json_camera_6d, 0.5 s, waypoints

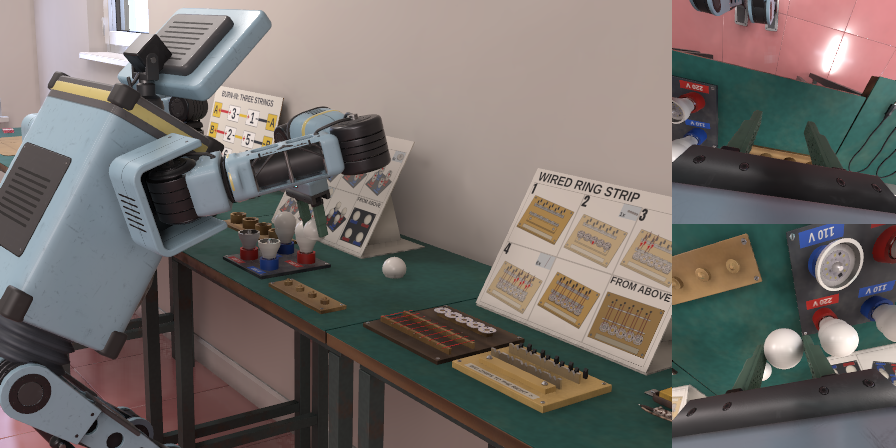R -45 9 2048, 19 91 36, -54 -21 82, 50. L -351 -76 2282, 0 97 24, -54 -20 82, 60. Base. Camera 603, 1 -97 -24
{"right": {"position": [-0.045, 0.009, 2.048], "rotation": [-0.819, 0.349, -0.455, -0.541, -0.207, 0.815], "gripper": 0.050}, "left": {"position": [-0.351, -0.076, 2.282], "rotation": [-0.840, 0.125, -0.528, -0.542, -0.202, 0.815], "gripper": 0.060}, "base": [0.000, 0.000, 0.000]}

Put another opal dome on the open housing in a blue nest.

{"right": {"position": [-0.144, 0.002, 2.074], "rotation": [-0.818, 0.351, -0.456, -0.544, -0.211, 0.812], "gripper": 0.048}, "left": {"position": [-0.351, -0.077, 2.282], "rotation": [-0.841, 0.125, -0.526, -0.541, -0.199, 0.817], "gripper": 0.060}, "base": [0.000, 0.000, 0.000]}
